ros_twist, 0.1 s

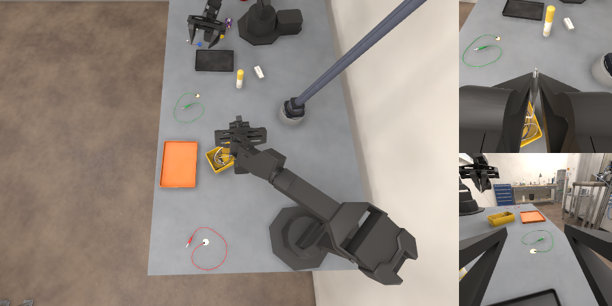R 340 -262 144, 34 94 -6, 94 -34 4, 66. L 243 98 170, -2 -73 -68, -100 3 0, 6. Camera 316 414 847, -5 -31 -95, -99 11 2

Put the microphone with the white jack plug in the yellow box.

right_twist: {linear: {x: 0.000, y: 0.000, z: 0.000}, angular: {x: 0.00, y: 0.00, z: 0.00}}
right_gripper: {position: 0.066}
left_twist: {linear: {x: -0.013, y: -0.012, z: -0.086}, angular: {x: 0.26, y: -0.02, z: -0.11}}
left_gripper: {position: 0.002}
